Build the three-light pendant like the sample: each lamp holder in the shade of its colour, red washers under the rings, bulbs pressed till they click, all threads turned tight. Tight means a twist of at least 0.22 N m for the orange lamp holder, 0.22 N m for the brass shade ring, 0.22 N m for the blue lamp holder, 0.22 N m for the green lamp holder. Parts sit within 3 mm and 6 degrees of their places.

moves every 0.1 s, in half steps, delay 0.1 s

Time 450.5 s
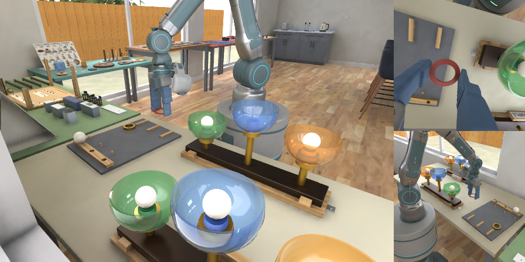C526 R473585457507600494572490431058e530460498

R576450432
R579450435
R581450439
R581452439
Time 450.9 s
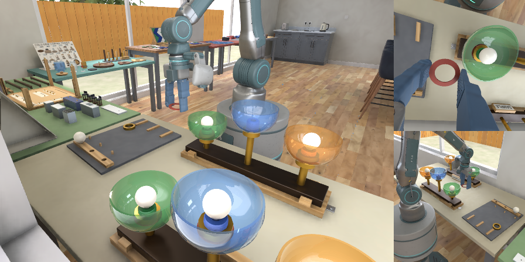C526 R489575443507600494572491431058e542457499

R584452442
R588454446
R590456450
R591456451
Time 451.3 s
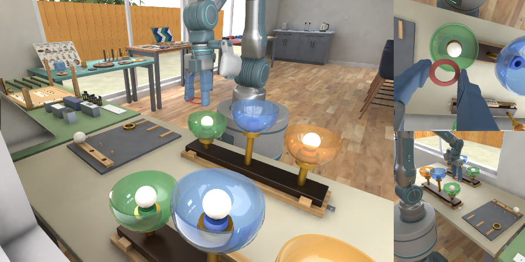C526 R508565430507600494572491431058e551455502

R594458451
R595462453
R597468454
R597472454
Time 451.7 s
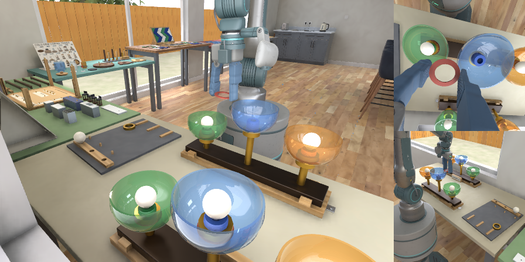C526 R528557420506600494572491431058e556455505

R591488460
R580506466
R552526481
R525542494
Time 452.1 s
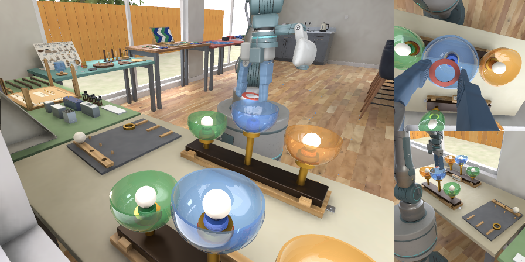C526 R546557412507600494572491431058e557455503

R507554501
R501558501
R500546503
R500526503
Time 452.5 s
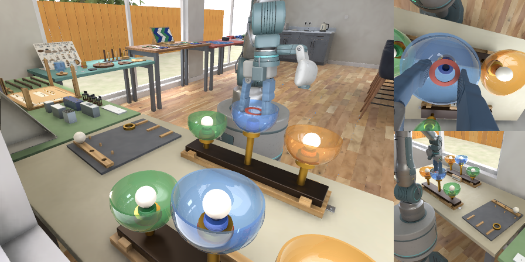C526 R548569411508599494572490431058e557456497

R500512503
R501506501
hold
R502500504
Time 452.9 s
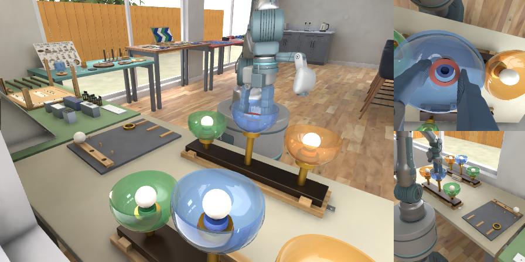C526 R548572411507599493572490431058e556456495

hold
R500498503
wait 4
R500498506
hold
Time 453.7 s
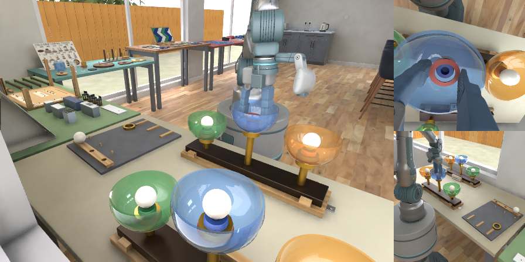C526 R547572411507599493572490431058e556456494

hold
hold
R500498503499500499500
R500498503496500496500
R500498503491500495500
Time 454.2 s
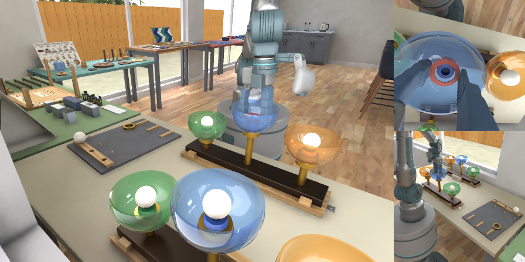C526 R547572412508599493572490431058e556456495

R501498501491500495500
R501502501496500496500
R501506501
R500508503
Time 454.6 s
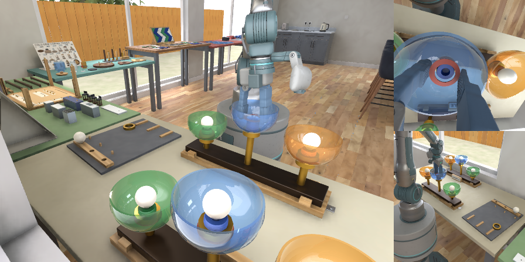C526 R547573412512599488571483432058e556456496

R502508504
R502506504
R501506501
R501508501
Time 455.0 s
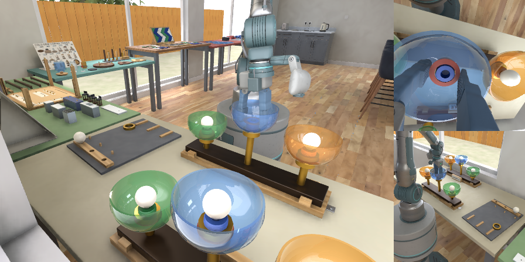C526 R547575412512599488571483432058e556456495

R500508503
R500504503
hold
hold
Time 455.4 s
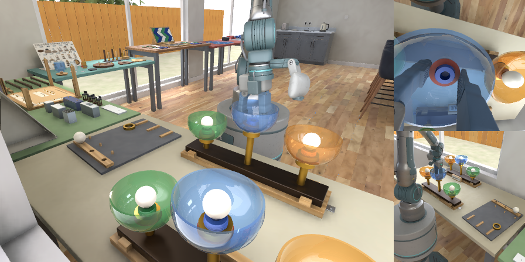C526 R547577412512599488571483432058e556456494

R502498504499500499510
R502498504499500499506
hold
hold
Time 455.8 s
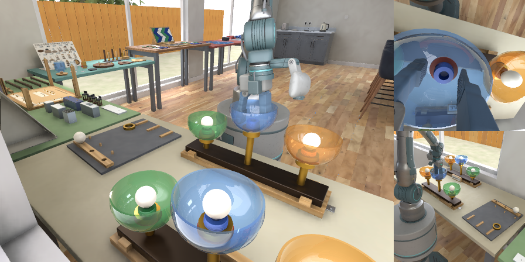C526 R548577411512598488571483432065e556456494

R499496504
R501476501
R501448501
R503424503
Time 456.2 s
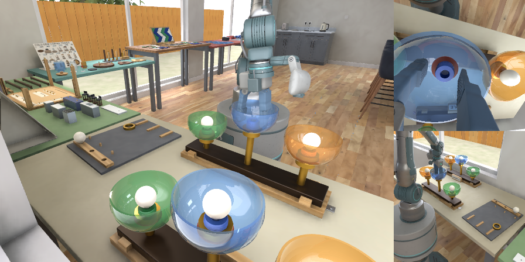C526 R547573412512598488571483432064e556456495

R500414503
R493424504500498500500
R479444508
R450468521501494501500
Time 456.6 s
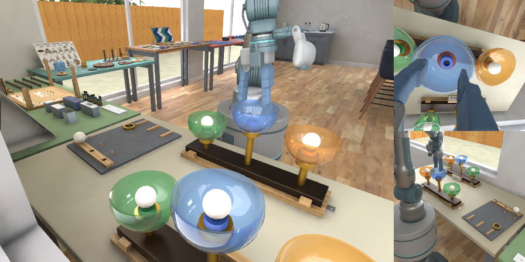C526 R546557412512598488572483433064e558455504

R423486537501492501500
R408504547501492501500
R403516549503490503500
R405524547503488503500
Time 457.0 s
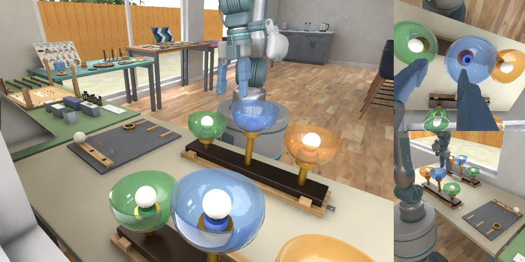C526 R529556419513599489576483437064e557454507

R406528549502488504500
R406530551502488504500
R408534553502488504500
R409536554502488504500
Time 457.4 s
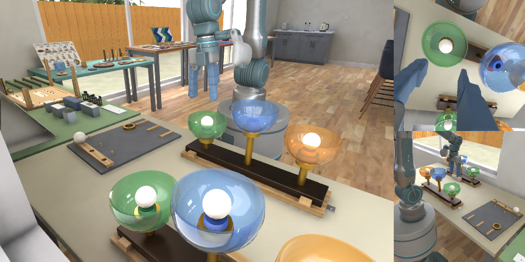C526 R509562429513599491581484444064e552455504

R411536556504486504500
R412536557504486504500
R414538558502486504500
R416540561502486504500
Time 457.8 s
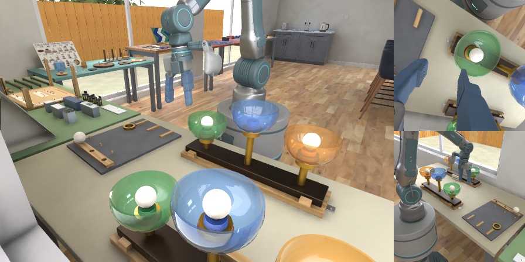C526 R489570441512599493587486452064e544456499

R418540563503486506500
R419540564503486506500
R422540567503484506500
R425540569502486504500
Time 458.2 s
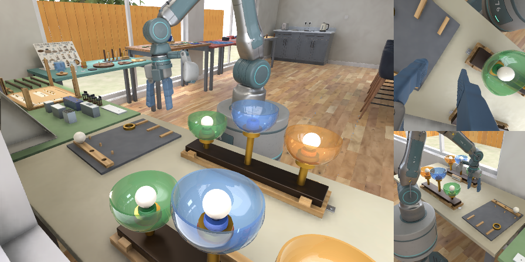C526 R471579454511599495592488462064e533459497

R425540572502486504500
R427542574502486504500
R429542574503486506500
R429542574503488506500
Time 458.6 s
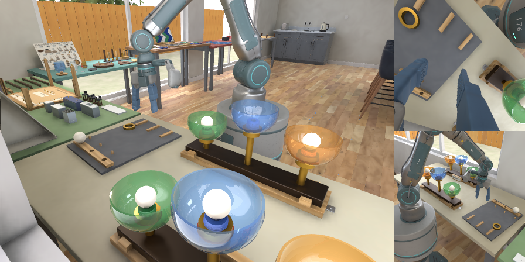C526 R455588469510599496596490472064e520463498

R434544575502488504500
R435546576502488504500
R437546578503488503500
R438548576503490503500
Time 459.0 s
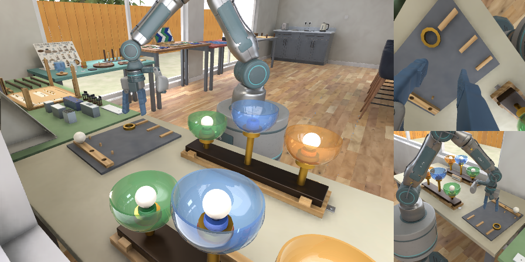C526 R441597485508600498598491481064e508469502

R442552572502492504500
R459550557502492504500
R473544540
R488534519
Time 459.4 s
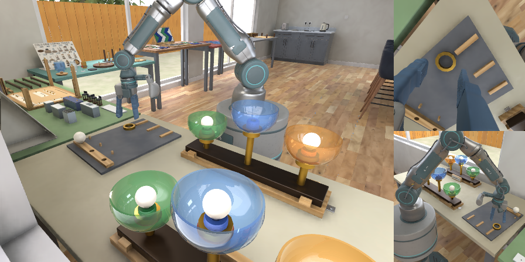C526 R430608499507600498599492487064e495477507

R497522506
R503512500
R503506500
R503502500
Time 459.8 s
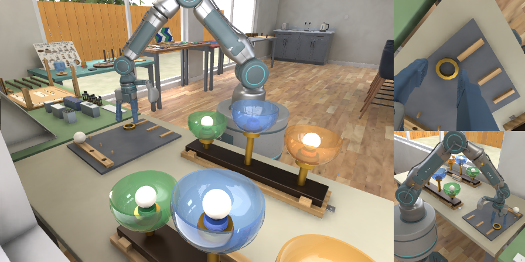C526 R428613501507600499599493487064e491481508

R501500499
hold
hold
R503498500
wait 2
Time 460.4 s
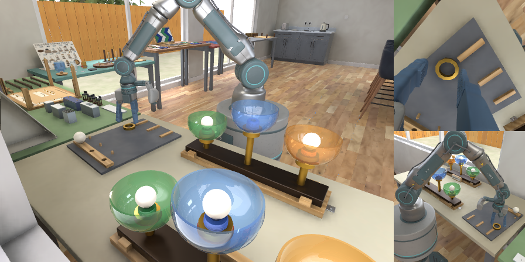C526 R428614501507600499599493487064e491481508

hold
R503496497
R504496496
hold
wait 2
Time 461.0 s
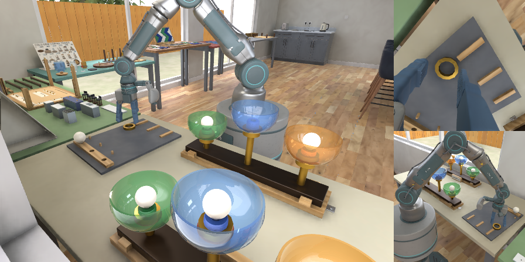C526 R429614501507600499599493487064e491481507

R503516497500498500500
R503530497
R501528499
R500516500
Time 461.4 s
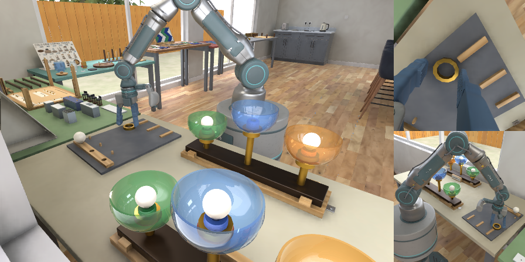C526 R429618500507600499599493488064e489483507

R500508500
R500504500
hold
hold
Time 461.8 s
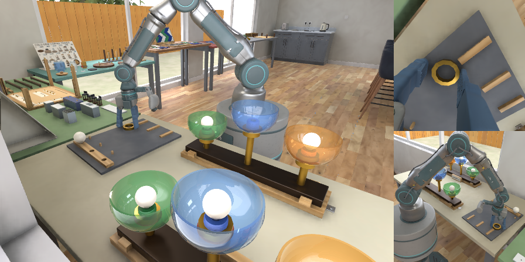C526 R428620500507600499599493488064e488484507

hold
R501498499500500500481
hold
hold
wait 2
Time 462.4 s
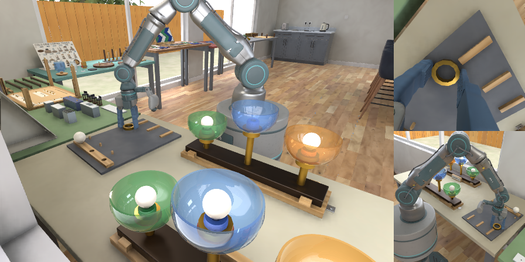C526 R428620500507600499599493488055e487485507

hold
R504490498
R504476498
R511462486501492501500
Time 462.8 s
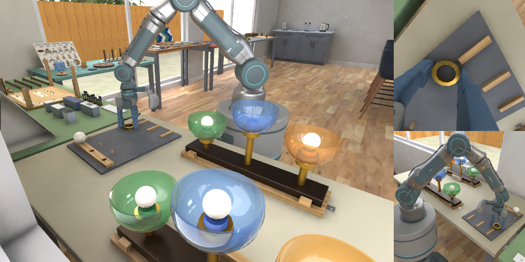C526 R428619500507600499599493488054e488484507

R528456465501480501500
R546452447500470500500
R557448435500460500500
R564444428500452500500
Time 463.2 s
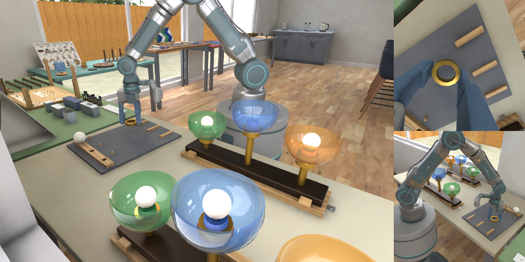C526 R435610492506600501600494506054e495478504

R565444427499448499500
R566446428500446497500
R568448429500442497500
R569446431500438500500
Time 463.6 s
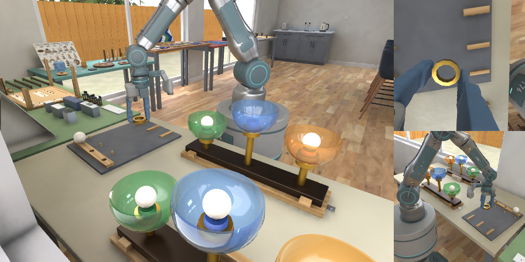C526 R449598476506600503589494544054e509469498

R571446432499436499500
R574448432499434499500
R574448435499432499500
R575448439499430499500
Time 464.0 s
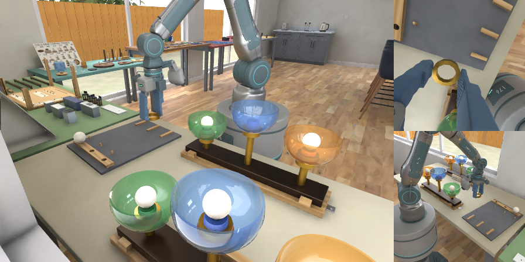C526 R464587462503600506557494582054e524463495

R575448439500430500500
R578448442500430500500
R579448443500430497500
R581448447500432497500
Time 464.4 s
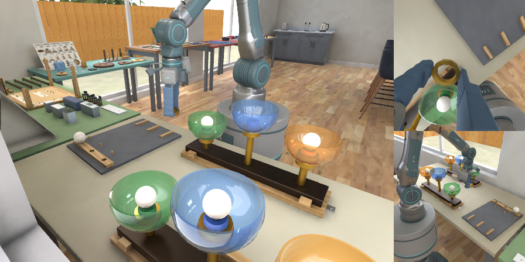C526 R481576449499600507508493599054e538458496

R582450449499432499500
R587450450499434499500
R588452452499436499500
R588454452500438497500
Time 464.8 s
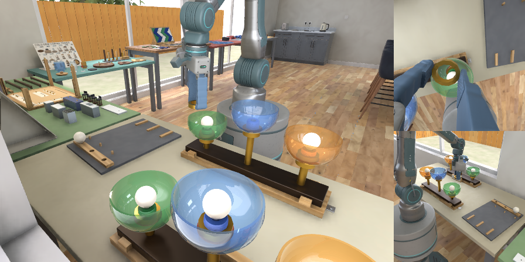C526 R499566437496600506458493591054e549456500

R590456453500440497500
R591458454499444499500
R594462454499448499500
R594474457500452497500
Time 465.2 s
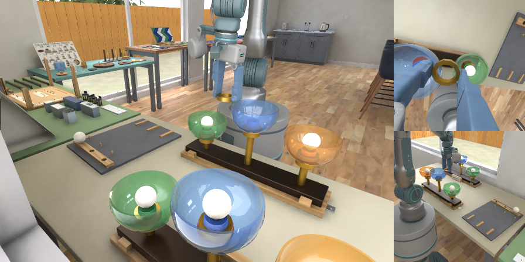C526 R518557427494600505424492564054e555455504

R587490459500460497500
R567510470497470497500
R539530485497482497500
R517546497500490497500
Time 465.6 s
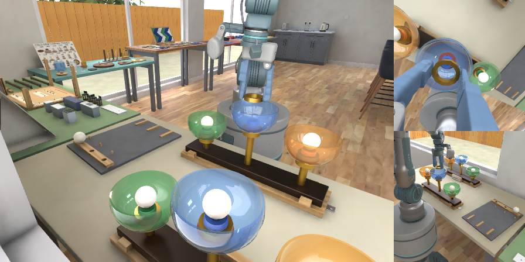C526 R535557420493600503409493541054e557455504

R504556498
R500550500
R500532503
R502516504
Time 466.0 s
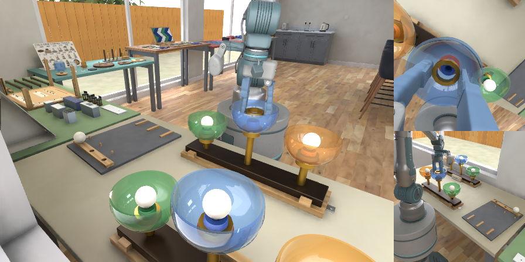C526 R536568419494600503408493538054e556455498

R500508503
R500504503
R500502503
hold
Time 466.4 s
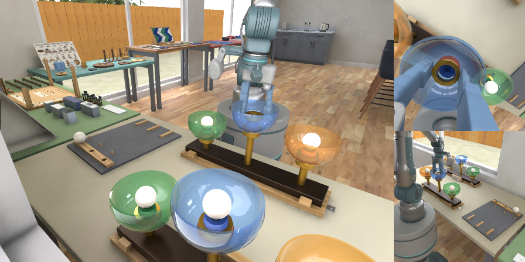C526 R536570419494600503408493538054e556456496

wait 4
R500498506
hold
hold
hold
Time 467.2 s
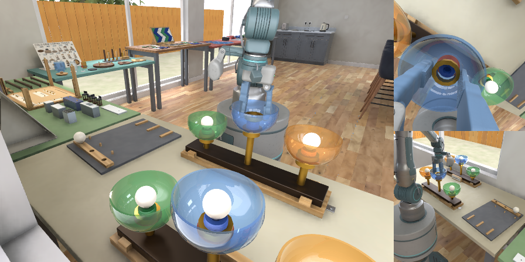C526 R535571420494600503408493538054e556456497

hold
R500502503
R500506503
R500508503
R502506504
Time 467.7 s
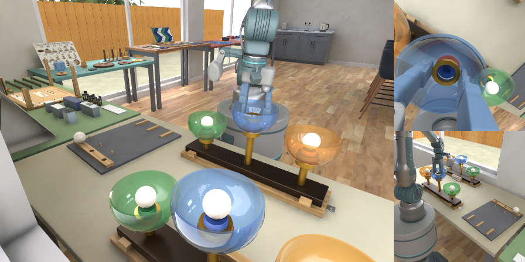C526 R535572420494600503408493538054e556456496

R502506504
R500506503
R500508503
R500508503
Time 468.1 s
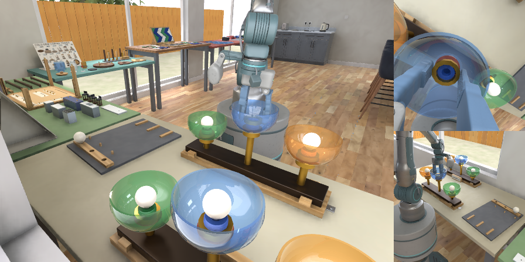C526 R535574420494600503408494538054e556456495

R501508501499500501500
R500506503
R500506503
R500506503
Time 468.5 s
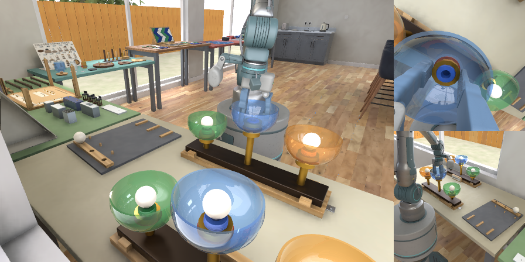C526 R535576420494600502408493538054e556456494

R500496503
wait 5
R503498508500526500500
R507498515500554500500
R513498518499580499500
